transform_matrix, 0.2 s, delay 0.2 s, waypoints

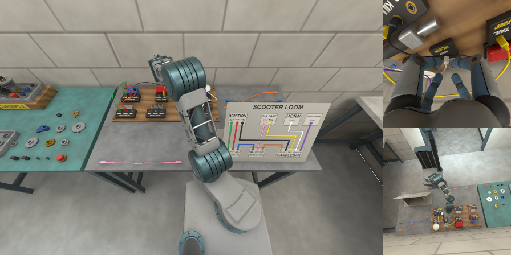R 676 237 949, 45 -22 -87, 86 37 35, 39, tips 0 -29 157, 28 0 157, 0 29 158, -29 0 158. Base. Head 2 56. Camera 11 166 1536, 55 2 -83, 3 -100 0
matrix: -0.245 0.861 0.446 0.676 0.903 0.370 -0.217 0.237 -0.352 0.350 -0.868 0.949; gripper: 0.039; thumb: 0.000 -0.029 0.157; index: 0.028 0.000 0.157; middle: 0.000 0.029 0.158; ring: -0.029 0.000 0.158
base: 0.000 0.000 0.000
head: 0.032 0.982

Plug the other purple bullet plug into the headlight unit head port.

matrix: -0.250 0.859 0.447 0.676 0.904 0.373 -0.211 0.237 -0.347 0.351 -0.869 0.947; gripper: 0.035; thumb: 0.000 -0.026 0.157; index: 0.025 0.000 0.157; middle: 0.000 0.026 0.158; ring: -0.026 0.000 0.158
head: 0.028 0.980
